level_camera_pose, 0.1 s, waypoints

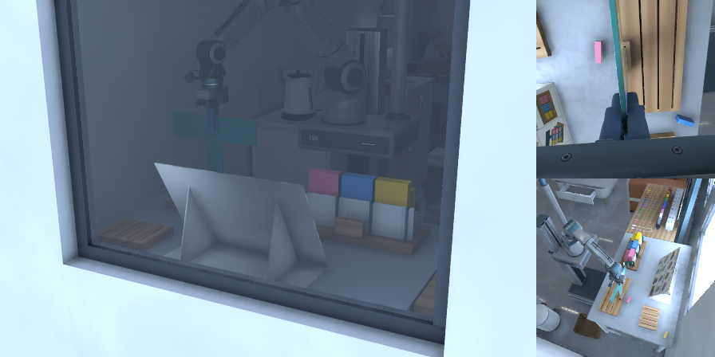R -169 447 2027, 0 100 0, 49 0 87, 4. Base. Camera 1507, 0 29 96, 100 1 0
R458612757500600500549500587004 B500500500

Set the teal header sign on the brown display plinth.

R473605742501600499548501588000
